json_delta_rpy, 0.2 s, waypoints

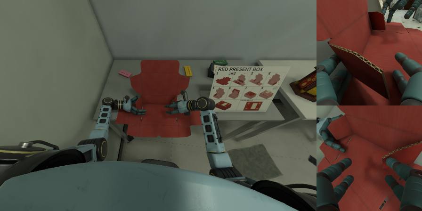R 470 -23 863, 25 68 -69, 66 -64 -39, 59, tips 19 -38 131, 19 37 131, -19 38 131, -19 -38 131. L 491 170 807, 29 -91 -31, -95 -31 2, 89, tips 19 53 131, 19 -53 131, -19 -53 131, -19 54 131. Base. Head 8 58. Camera 119 10 1432, 53 7 -85, 14 -99 0

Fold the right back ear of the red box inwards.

{"right": {"position": {"x": -25.7, "y": -76.0, "z": 33.3}, "rotation": {"roll": -0.4, "pitch": 0.0, "yaw": -0.1}, "thumb": {"thumb_x": 0.0, "thumb_y": -0.1, "thumb_z": -0.1}, "index": {"index_x": 0.0, "index_y": -0.4, "index_z": 0.0}, "middle": {"middle_x": 0.0, "middle_y": -0.2, "middle_z": 0.0}, "ring": {"ring_x": 0.0, "ring_y": -0.3, "ring_z": -0.1}}, "left": {"position": {"x": -2.3, "y": -0.6, "z": -9.3}, "rotation": {"roll": 1.1, "pitch": -1.6, "yaw": 0.1}, "grip": 0.67, "thumb": {"thumb_x": 0.0, "thumb_y": -0.6, "thumb_z": 0.1}, "index": {"index_x": 0.0, "index_y": 7.7, "index_z": 1.4}, "middle": {"middle_x": 0.0, "middle_y": -0.5, "middle_z": 0.6}, "ring": {"ring_x": 0.0, "ring_y": -4.3, "ring_z": 1.1}}, "base": {"forward": -0.4, "left": 0.6, "turn_left": 0.0}}
